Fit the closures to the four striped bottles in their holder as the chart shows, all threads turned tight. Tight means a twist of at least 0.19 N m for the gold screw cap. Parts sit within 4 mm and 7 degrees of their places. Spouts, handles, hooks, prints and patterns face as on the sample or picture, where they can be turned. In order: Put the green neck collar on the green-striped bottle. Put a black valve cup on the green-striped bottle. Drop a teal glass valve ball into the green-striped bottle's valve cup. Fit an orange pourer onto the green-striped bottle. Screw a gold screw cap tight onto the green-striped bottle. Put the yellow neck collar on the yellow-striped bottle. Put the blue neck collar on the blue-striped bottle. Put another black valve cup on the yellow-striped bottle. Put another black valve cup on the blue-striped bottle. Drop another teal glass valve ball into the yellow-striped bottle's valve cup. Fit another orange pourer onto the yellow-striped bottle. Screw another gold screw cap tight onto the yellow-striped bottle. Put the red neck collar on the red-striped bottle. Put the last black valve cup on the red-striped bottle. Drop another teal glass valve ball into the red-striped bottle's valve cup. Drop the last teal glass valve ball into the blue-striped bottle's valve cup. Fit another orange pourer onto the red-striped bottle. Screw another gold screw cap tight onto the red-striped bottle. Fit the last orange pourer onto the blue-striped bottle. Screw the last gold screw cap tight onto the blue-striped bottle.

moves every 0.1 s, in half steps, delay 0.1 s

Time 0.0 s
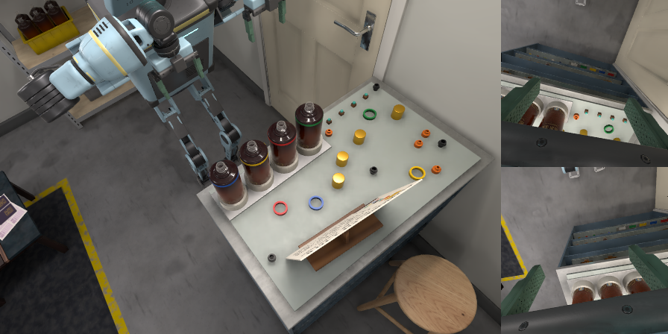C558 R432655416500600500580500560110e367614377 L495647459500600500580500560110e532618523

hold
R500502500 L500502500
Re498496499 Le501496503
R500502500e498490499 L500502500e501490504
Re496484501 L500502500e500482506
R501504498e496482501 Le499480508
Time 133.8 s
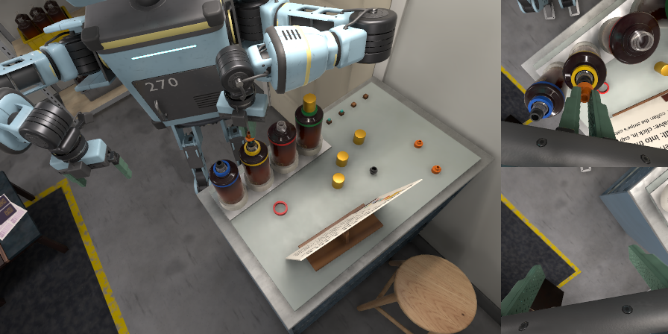C558 R388656341500600500599500512110e315603367 L479657370499600499597500476012e553612394

L500510500
L501520498
L501522498
L500518500
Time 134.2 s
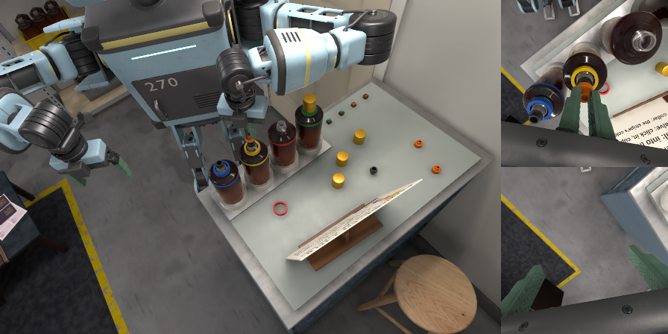C558 R387656341500600500599500512110e315603367 L479659369499600500597500476012e553613394

L500512500
L500510500
hold
hold
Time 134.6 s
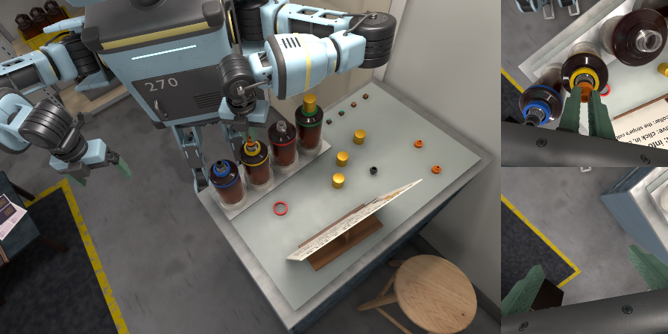C558 R387656341500600500599500512110e315603367 L479662369499600499597500476012e553615394

hold
L500508500
L499518502
L499524502
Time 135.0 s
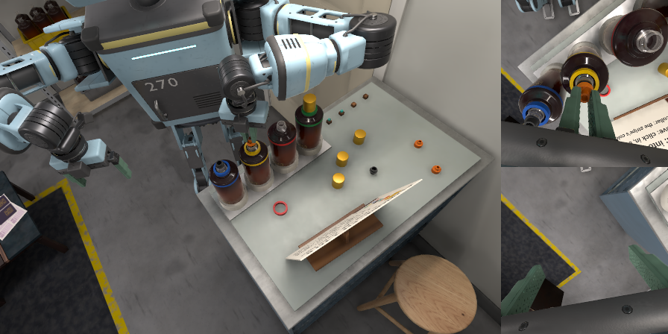C558 R387656341500600500599500512110e315603367 L479663369499600499597500476012e553615394

L500532500
L500534500
hold
L500520500
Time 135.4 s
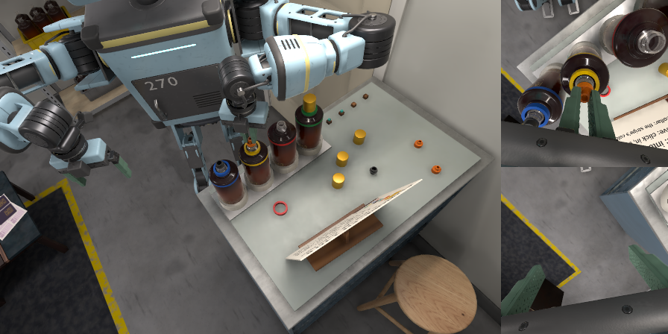C558 R387656342500600500599500512110e315603367 L479664369500600499597500477012e553615394

L500506500
L500502500
L500502500500500500500
hold
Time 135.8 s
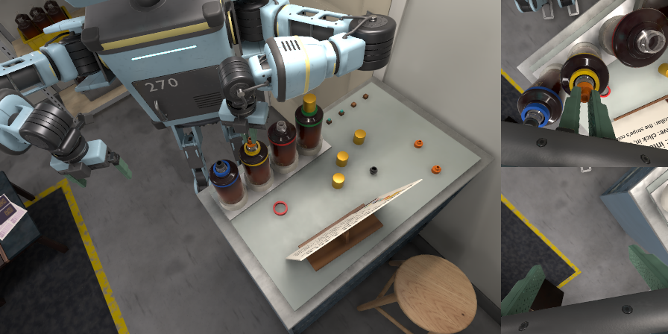C558 R387656341500600501599500512110e315603366 L479664369500600500597500476012e553616393

hold
L500502500500500500513
hold
L500500500
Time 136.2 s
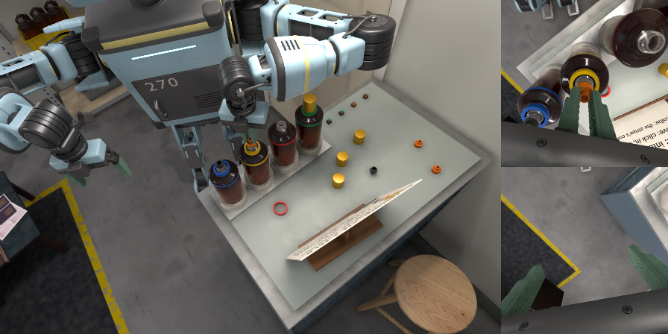C558 R387656341500600500599500512110e315603367 L479664369500600499597500476020e553615393

hold
hold
hold
L500498500
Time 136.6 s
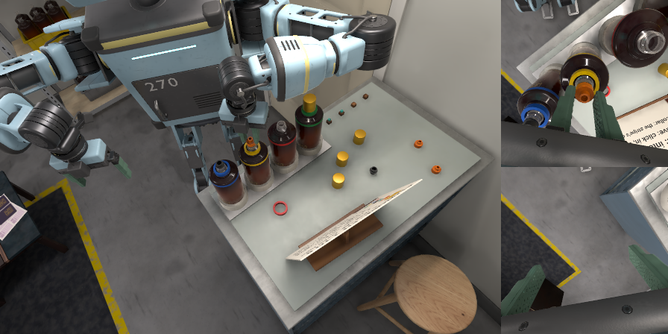C558 R387656341500600500599500512110e315603367 L479664370500600499597500476025e553615393

L500486500
L504476499500500500526
L526472498
L554478497
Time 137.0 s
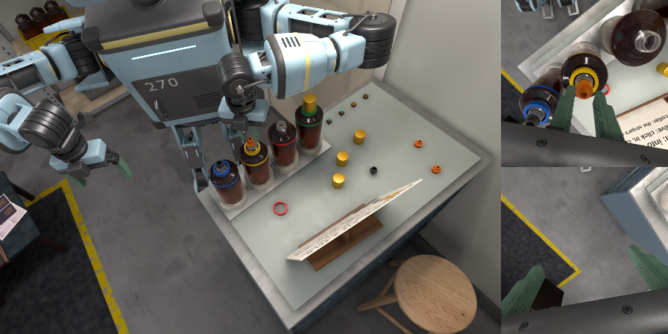C558 R387656341500600500599500512110e315603367 L479661369500600499597500476030e553614394

L582500500
L598526503
L602540509e554528596
L601544513
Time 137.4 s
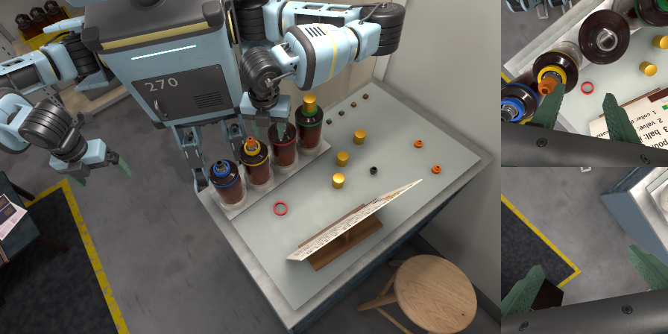C558 R387656341500600500599500512110e315603367 L495661369500600499597500476051e562617407

L597546518
L596548522
L596548528
L595550532
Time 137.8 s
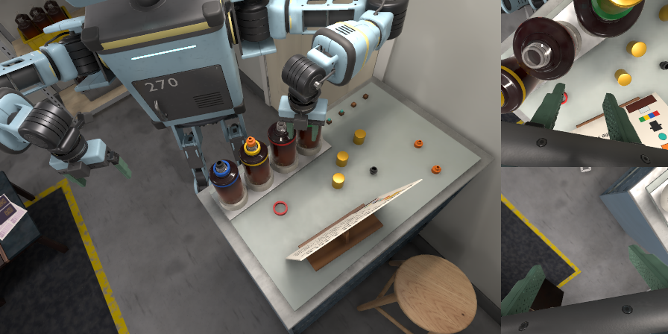C558 R387656341500600500599500512110e315603367 L517671373500600499597500476051e571623429

L589550536
L586550539
L587550544
L583552549
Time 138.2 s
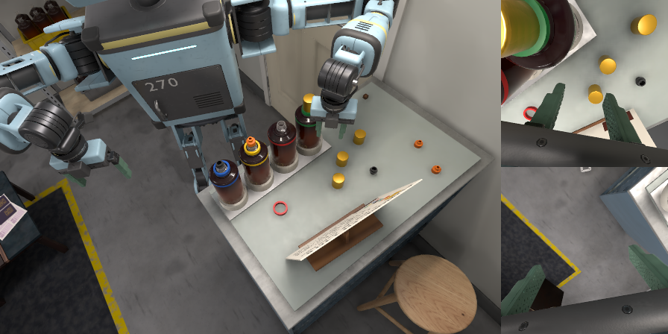C558 R387656341500600500599500512110e315603367 L537682380500600499597500476051e572627450

L580556552e488506580
L576558555
L569560553
L561564552
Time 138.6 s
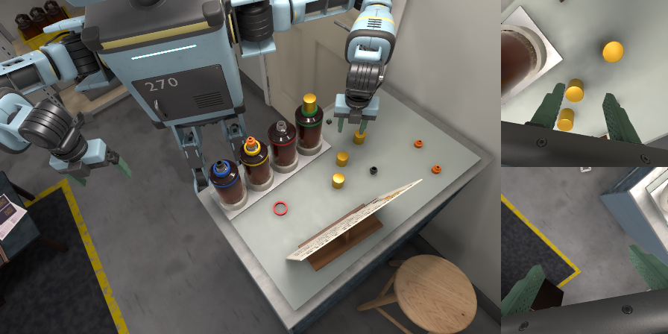C558 R387656341500600500599500512110e315603367 L554693391500600499597500476051e570628467

L544556538
L524544523
L509526510
hold
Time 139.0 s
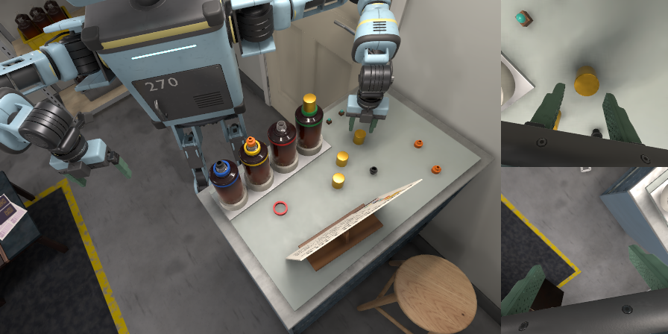C558 R387656341500600500599500512110e315603367 L564706399500600499597500476051e568627474

hold
hold
hold
L500518500
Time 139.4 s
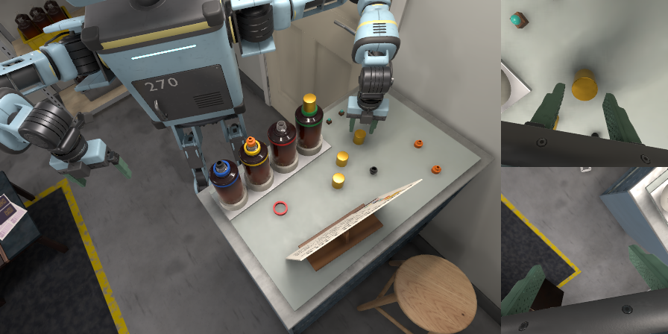C558 R387656341500600500599500512110e315603367 L564707400500600499597500477051e568626474

L500536500
L500544500
L500540500
L500530500
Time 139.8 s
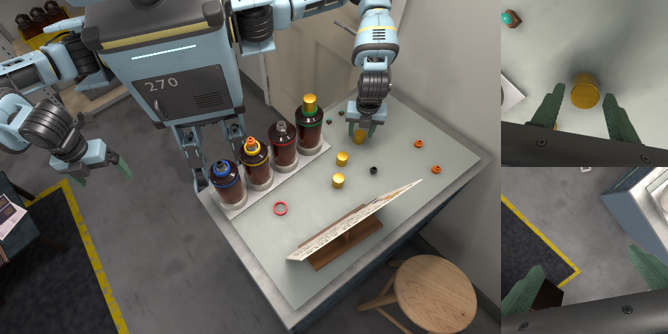C558 R387656341500600500599500512110e315603367 L564713400500600499597500476051e568627471

L500516500
L500506500
L500502500
hold
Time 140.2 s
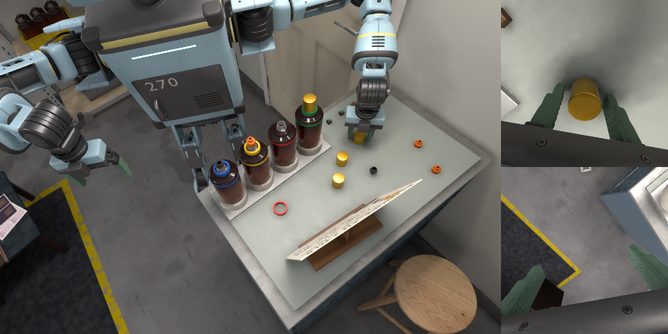C558 R387656341500600500599500512110e315603367 L564717400500600499597500477051e569627469

L500500500500500500460
L500500500500500500460
L500502500500500500460
L500502500500500500464
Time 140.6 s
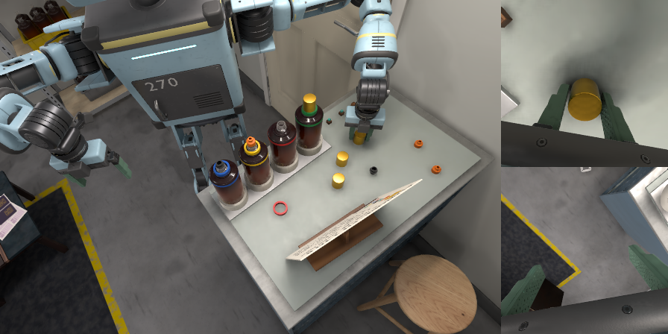C558 R387656341500600500599500512110e315603367 L564717400500600499597500477041e569627469

hold
hold
hold
hold
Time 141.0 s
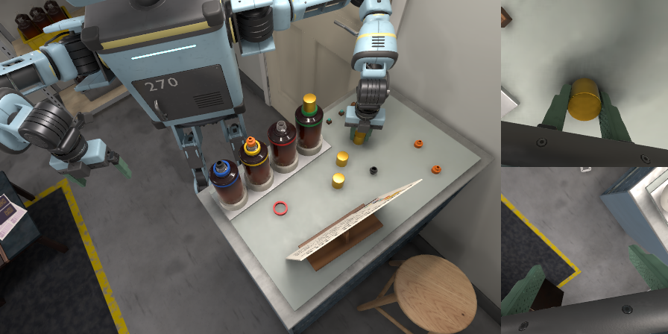C558 R387656341500600500599500512110e315603367 L564717400500600499597500476035e569627469

L500474500500496500500e495504515
L500444500500492500500e491502527
L498418499500482500500e489500532
L498402499500470500500e490498530
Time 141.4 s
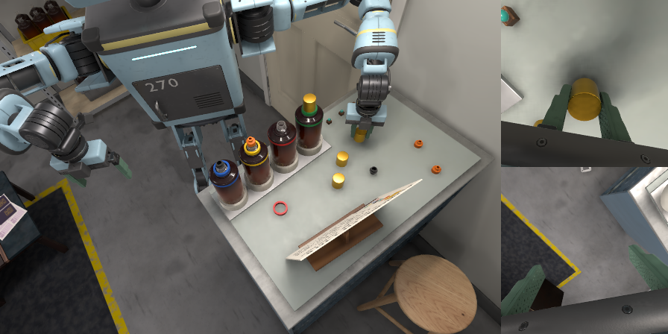C558 R388656341500600501599500512110e315603366 L564712400500600499598500479035e568627472

L498396499502464501500e492500525
L496394499502462501500e495500515
L494398498502462501500e498502506
L491398495500462500500e501500498
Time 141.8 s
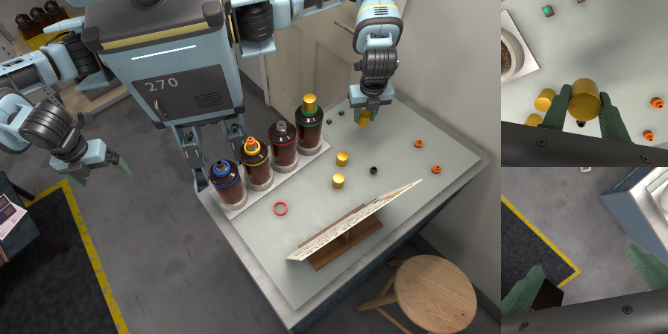C558 R387656341500600501599500512110e315603367 L564690400500600499600500504035e566627477

L481404494500462500500e504500487
L467412487500464500500e510500476
L441438476500464500500e516496459
L416470468502462501500e520494441
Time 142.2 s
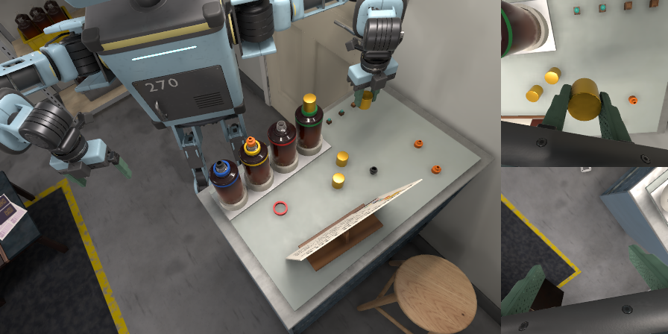C558 R387656341500600500599500512110e315603367 L560669398501600499595500532035e567627475

L405484464502462501500e520494429
L403484463499462502500
L402484465499462502500
L402484465499462502500
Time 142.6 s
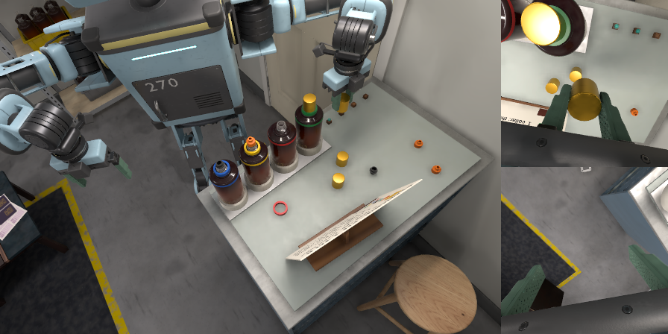C558 R387656341500600501599500512110e315603366 L540663391501600499582500557035e571626461

L403486463499462502500
L401488462499462502500
L403490463500462500500e485482381
L403488463500462500500e478478383
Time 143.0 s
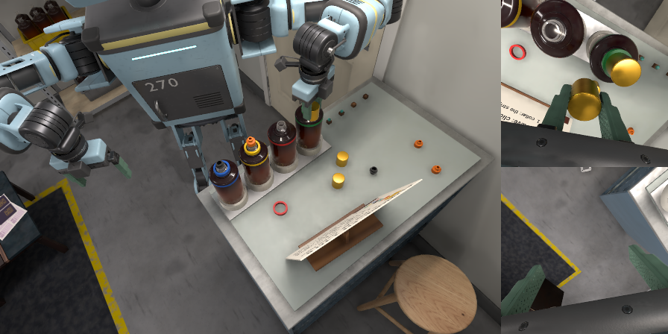C558 R388656341500600500599500512110e315603367 L519660384500600499564500577035e572624438

L403488463499462502500e465480383
L402492465499462502500e458480387
L404492466499462502500e449478394
L408490467499464502500e442478402
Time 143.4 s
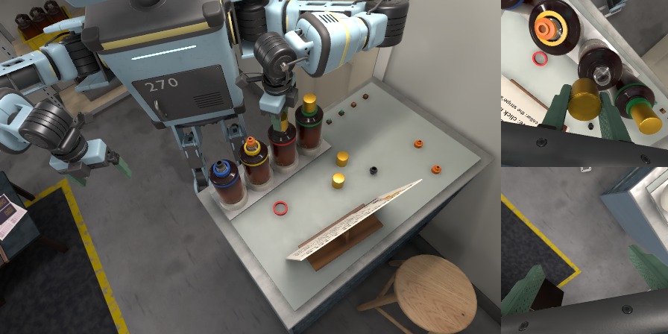C558 R387656341500600500599500512110e315603367 L498658376500600499540501592035e565619412

L421492471500472500500e445480420
L440498478500480500500e455486440
L467496487499488502500
L489500496
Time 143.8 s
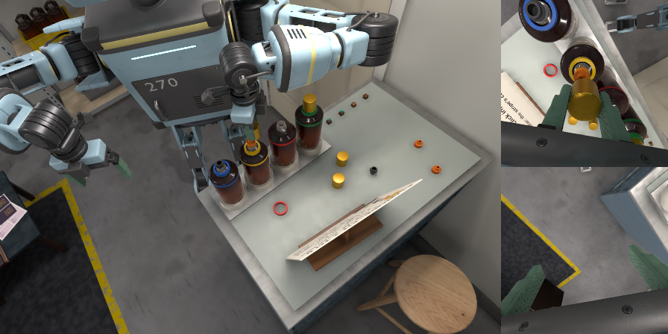C558 R387656341500600500599500512110e315603367 L481656370501600499519501598035e553614394

L500498500
hold
hold
L500508500
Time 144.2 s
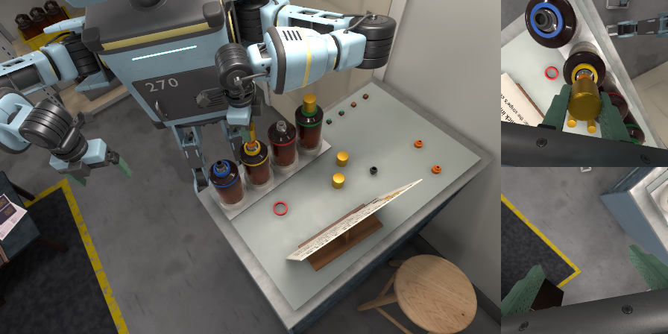C558 R388656341500600500599500512110e315603367 L479656370500600499517501598035e552614393

L500516500
L502526501
L502530501
L500530500
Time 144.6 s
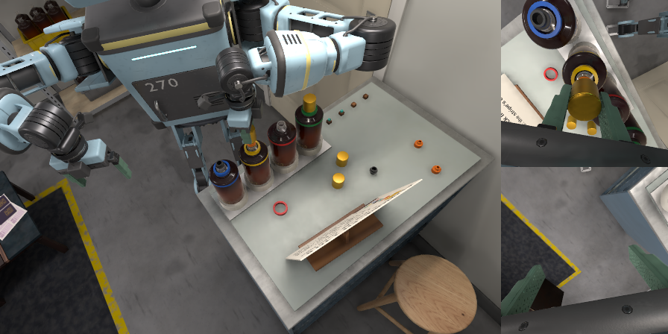C558 R387656341500600500599500512110e315603367 L479659369500600499517501598035e552616393

L500526500
L500520500
L500514500
L500508500
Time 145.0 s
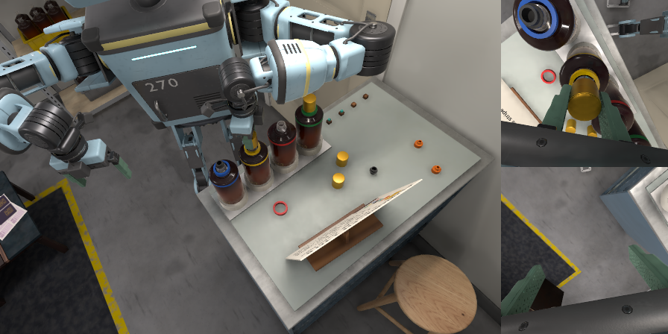C558 R387656341500600500599500512110e315603367 L479665369500600499517501598035e553619393

hold
hold
L500504500500516500500
L500506500500536500500
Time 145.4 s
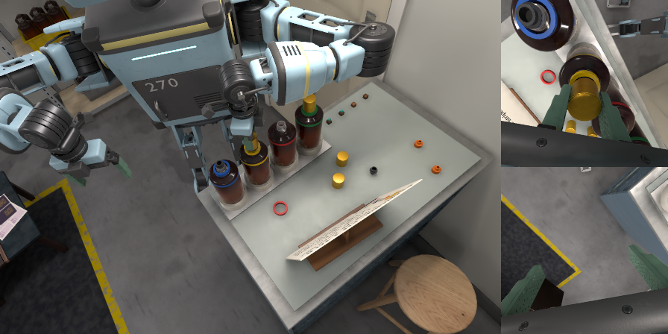C558 R387656341500600500599500512110e315603367 L479666369500600500517501598035e553620393

L500506500500568500500
L501506498500596500500
L501506498500612500500e500508500
L501506498500614500500
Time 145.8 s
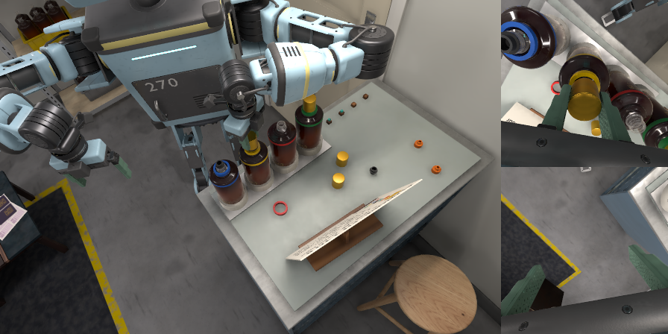C558 R387656341500600500599500512110e315603367 L479666370500600499560501580035e553621392

L501506498500614500500
L501506498500612500500
L500506500500612500500e502508501
L502506501500614500500
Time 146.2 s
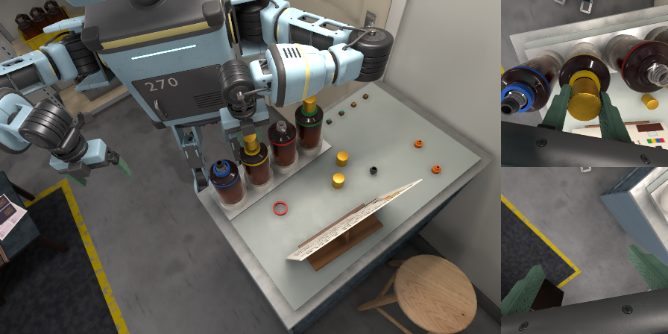C558 R387656341500600501599500512110e315603367 L479666369500600499600500510035e552623392

L501506498500614500500
L501506498500614500500
L501506498500612500500
L500506500500614500500e500506500
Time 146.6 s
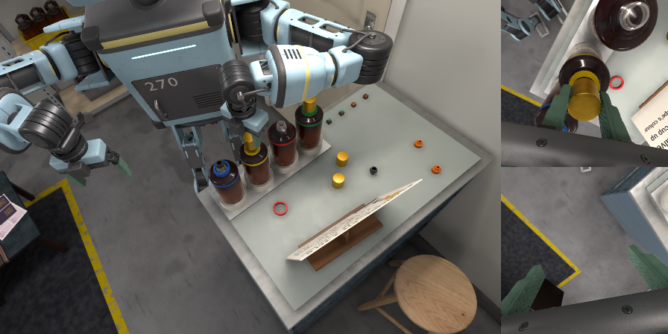C558 R387656341500600500599500512110e315603367 L479666369500600499574500433035e552625392

L500506500500614500500
L501506498500614500500
L501506498500612500500
L501506498500614500500
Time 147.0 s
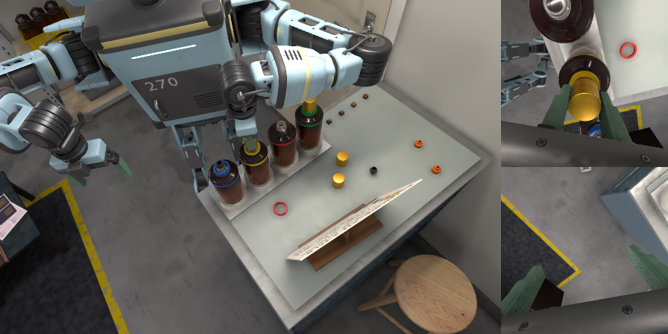C558 R387656341500600500599500512110e315603367 L479666369500600499499499400035e552626391

L502506501500614500500e501506498
L500506500500614500500
L500506500500614500500
L501506498500612500500
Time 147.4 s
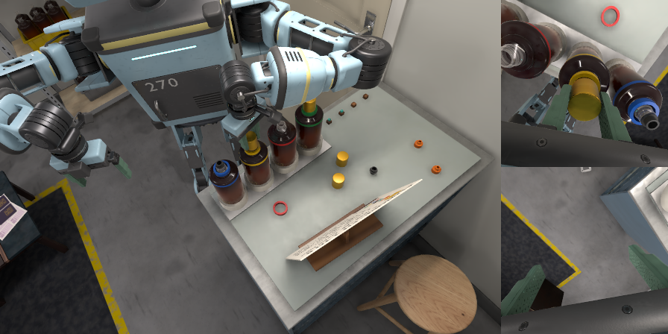C558 R387656341500600501599500512110e315603366 L479666370500600500425499434035e552628391

L501506498500614500500e499506502
L501506498500616500500
L500506500500614500500
L500506500500612500500
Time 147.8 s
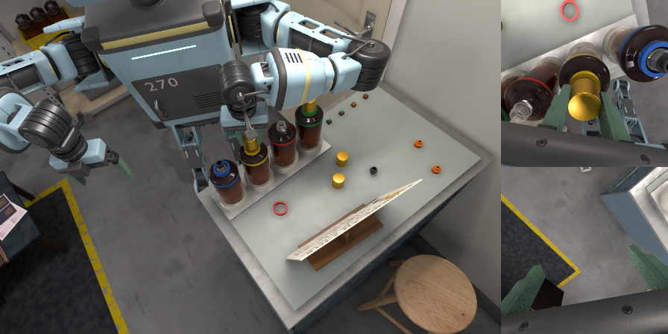C558 R387656341500600500599500512110e315603367 L479666369500600500401500511035e552629391

L501506498500610500500
L501508498500600500510e502504501
L502506501500562500500
L502506501500524500500
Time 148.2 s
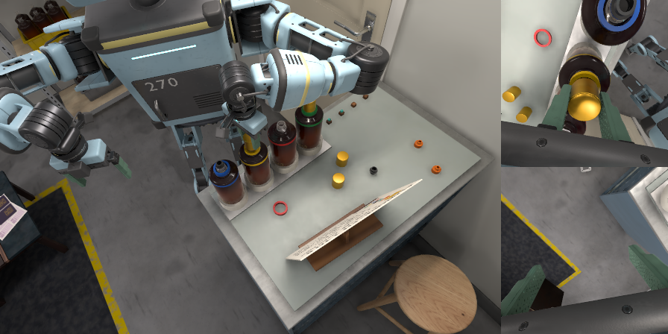C558 R387656341500600500599500512110e315603367 L479666369500600500431500572035e551631390

L501502498
L500500500500492500500
L500500500500454500500
L500500500500412500500
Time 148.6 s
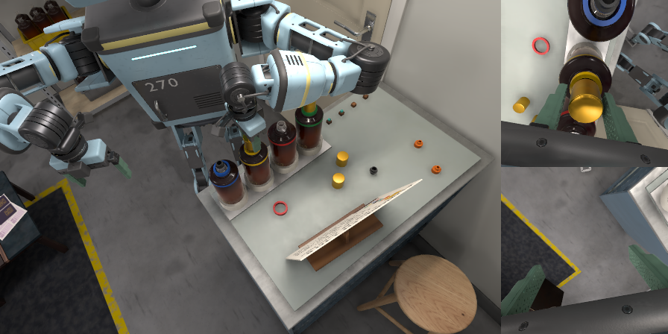C558 R387656341500600500599500512110e315603367 L479667369500600500444500583045e552631391

L500500500500392500500
L500500500500388500500
L500500500498388499500e502488501
L498500499500386500500
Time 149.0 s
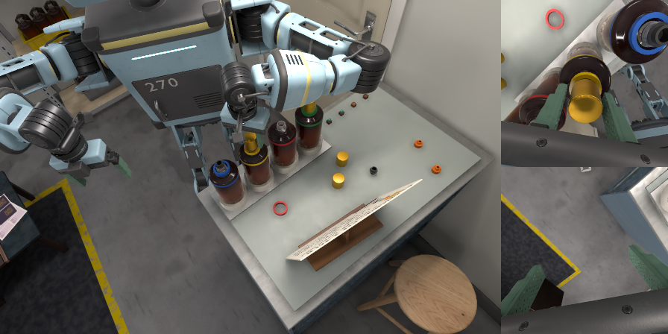C558 R387656341500600500599500512110e315603367 L479667369500600500403500525045e552630391

L500498500500388500500
L500498500500390500500
L500500500500388500500
L500500500500388500500e501488503
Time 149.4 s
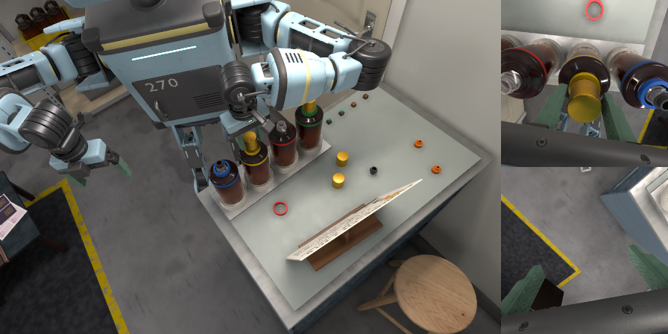C558 R387656341500600500599500512110e315603367 L479667369500600499417499444045e552628391

L500500500500388500500
L500500500500388500500
L500502500502388501500
L500498500500390500500
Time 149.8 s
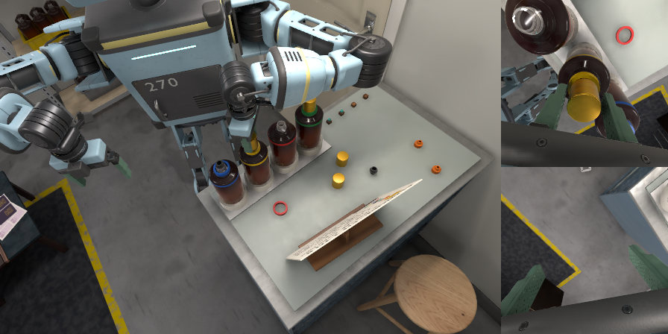C558 R387656341500600500599500512110e315603367 L479667369500600499486499401045e552627391

L500498500500390500500e501486503
L500500500500388500500
L500500500500388500500
L500500500500386500500
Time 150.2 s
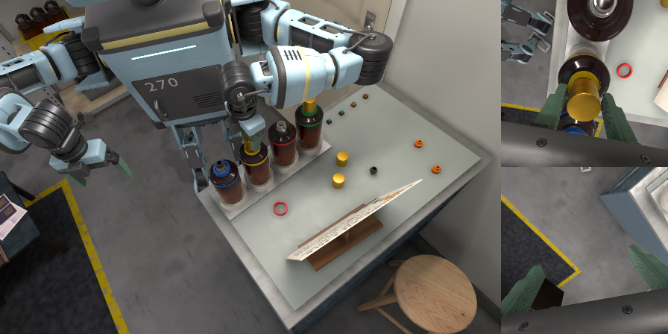C558 R387656341500600500599500512110e315603367 L479667369500600499563499422045e552625392

L500500500500388500500
L500500500500388500500e501488503
L500500500500388500500
L500498500500390500500
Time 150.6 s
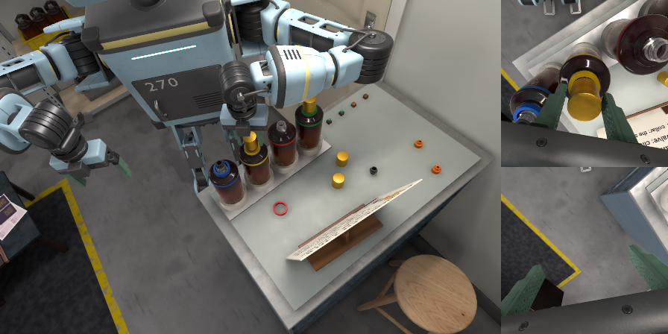C558 R387656341500600500599500512110e315603367 L479667369500600499600500496045e553623392

L500500500500390500500
L500500500500388500500e503488503
L500500500499388502500
L500498500500394500500
